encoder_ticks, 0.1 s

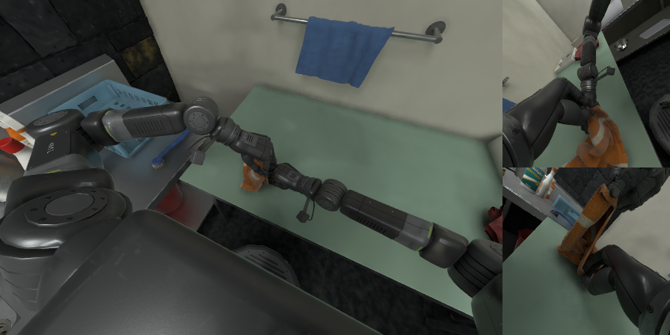R joints 58 28 -94 100 54 -9 3, 380 110 19, 12 50 -86, 20 83 52, 0, tips 16 44 121, 21 59 125, 4 56 123, -13 56 122, -28 58 109. L joints 57 69 -61 133 96 -46 -23, 320 119 168, 6 -25 -97, -21 94 -26, 0, tips 17 -39 125, 24 -53 126, 3 -50 126, -13 -47 122, -27 -49 109. Torso joints 298. Base. Head 26 54. Camera 74 33 577, 49 25 -83, 43 -90 -2
2712,2369,980,3188,2657,1948,2082,0,16,44,121,21,59,125,4,56,123,-13,56,122,-28,58,109,2698,2829,1350,3563,3143,1526,1781,0,17,-39,125,24,-53,126,3,-50,126,-13,-47,122,-27,-49,109,298,0,0,2048,2341,2667

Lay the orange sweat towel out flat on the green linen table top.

2783,2357,898,3171,2711,2005,2077,0,18,61,113,20,45,119,4,51,122,-13,54,122,-28,56,109,2697,2829,1350,3563,3144,1526,1781,0,19,-70,110,19,-33,118,5,-42,121,-13,-47,122,-27,-49,109,298,0,0,2048,2341,2667
